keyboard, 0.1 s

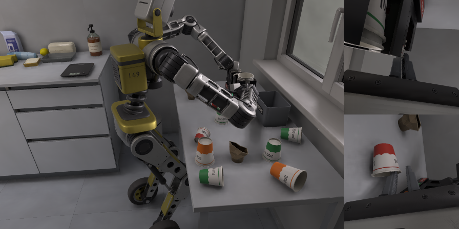R 255 632 1220, -43 50 75, -9 -85 52, 20. L 334 556 1441, 34 51 79, -92 1 39, 5. Base. Camera 1431, -2 51 86, 100 4 0

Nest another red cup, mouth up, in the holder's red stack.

R> x20 L> z15
